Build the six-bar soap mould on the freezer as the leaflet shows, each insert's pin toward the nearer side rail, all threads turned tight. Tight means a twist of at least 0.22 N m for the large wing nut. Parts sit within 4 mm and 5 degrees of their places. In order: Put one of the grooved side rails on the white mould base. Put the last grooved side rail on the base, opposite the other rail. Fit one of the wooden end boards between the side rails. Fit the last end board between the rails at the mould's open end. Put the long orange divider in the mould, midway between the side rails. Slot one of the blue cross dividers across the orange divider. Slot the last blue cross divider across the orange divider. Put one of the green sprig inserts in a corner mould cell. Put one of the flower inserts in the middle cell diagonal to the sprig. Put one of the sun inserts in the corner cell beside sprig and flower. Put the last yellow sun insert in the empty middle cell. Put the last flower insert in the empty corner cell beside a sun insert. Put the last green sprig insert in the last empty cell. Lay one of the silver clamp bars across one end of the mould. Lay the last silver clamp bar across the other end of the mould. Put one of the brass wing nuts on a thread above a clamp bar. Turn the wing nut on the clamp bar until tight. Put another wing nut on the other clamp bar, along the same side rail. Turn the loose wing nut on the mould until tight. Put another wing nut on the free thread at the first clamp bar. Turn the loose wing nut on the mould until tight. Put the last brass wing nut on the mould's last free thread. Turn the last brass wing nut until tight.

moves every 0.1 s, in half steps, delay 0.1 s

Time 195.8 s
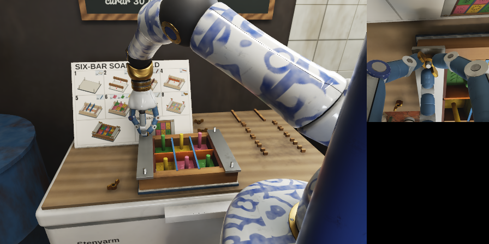C528 R469600426500600501581501441012t500485646i513508646m489506644e501508356

R502502501501544498500t500499500i501501500m499501500
R503502502500516500500t500498500i502501500m498502500
Rt500497500i502501500m497502500
Rt500496500i503502500m497502500
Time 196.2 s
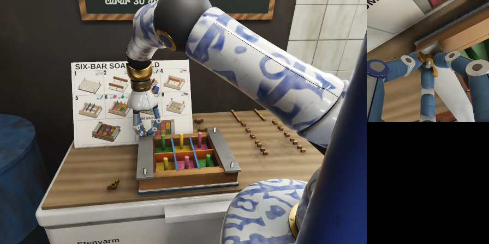C528 R469600426500600502561501421016t500484646i515509646m488507644e500508355

R502500501t500496500i502501500m497502500
R502498501
R502488501m500501500
R500478500m501500500
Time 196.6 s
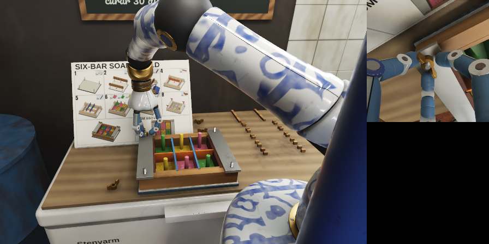C528 R469600426500600502562501421023t500479646i517510646m485509644e501508355

R500474500500490500500
R500476500500474500500t500501500m501499500
R500486500498438499500t500500501i501500500m499501501
R503494499498402499500m497501502e511488509
